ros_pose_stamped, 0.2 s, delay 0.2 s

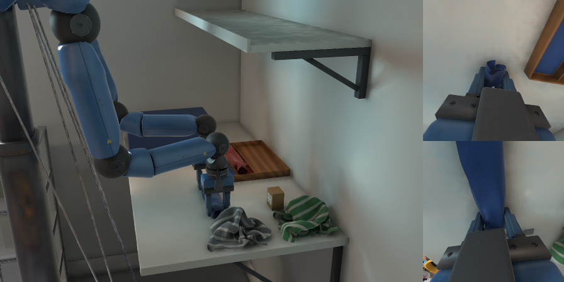R 446 -148 12, 0 0 -100, 100 -8 0, 47. L 466 35 12, 0 0 -100, 100 -8 0, 37. Base. Camera 65 -1323 709, 28 89 -35, 95 -30 -1
right_pose: {position: {x: 0.4464, y: -0.1485, z: 0.0120}, orientation: {x: -0.735, y: -0.678, z: 0.000, w: 0.000}}
right_gripper: {position: 0.0466}
left_pose: {position: {x: 0.4663, y: 0.0353, z: 0.0120}, orientation: {x: 0.734, y: 0.679, z: 0.000, w: 0.000}}
left_gripper: {position: 0.0370}
base: {forward: 0.0000, left: 0.0000, turn_left: 0.000}

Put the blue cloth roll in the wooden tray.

right_pose: {position: {x: 0.4465, y: -0.1485, z: 0.0107}, orientation: {x: -0.735, y: -0.678, z: 0.000, w: 0.000}}
right_gripper: {position: 0.0366}
left_pose: {position: {x: 0.4666, y: 0.0352, z: 0.0115}, orientation: {x: 0.734, y: 0.679, z: -0.001, w: 0.000}}
base: {forward: 0.0001, left: 0.0001, turn_left: 0.000}
